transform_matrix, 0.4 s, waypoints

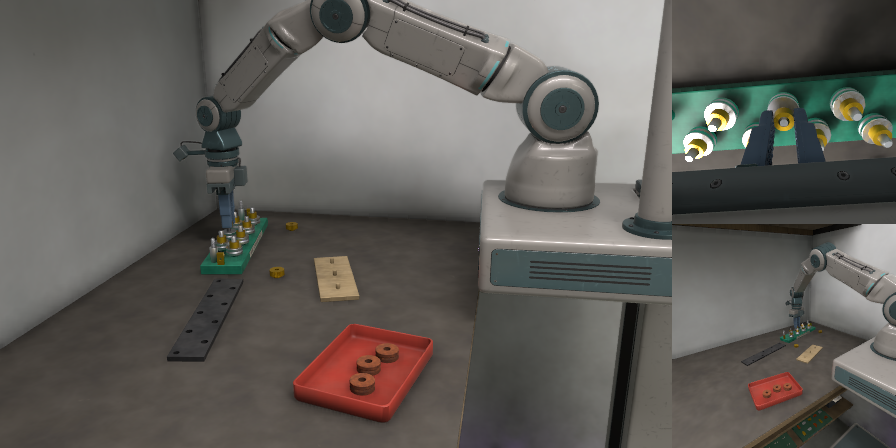R 686 -76 861, 0 -1 -100, 17 -98 1, 18. Base. Camera 169 1090 1252, 23 -92 -31, -97 -23 -3
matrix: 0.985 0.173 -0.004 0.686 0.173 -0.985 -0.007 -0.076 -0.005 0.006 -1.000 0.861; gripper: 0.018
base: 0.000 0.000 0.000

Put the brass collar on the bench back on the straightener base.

matrix: 0.986 0.169 0.002 0.686 0.169 -0.986 -0.008 -0.077 0.000 0.009 -1.000 0.853; gripper: 0.012
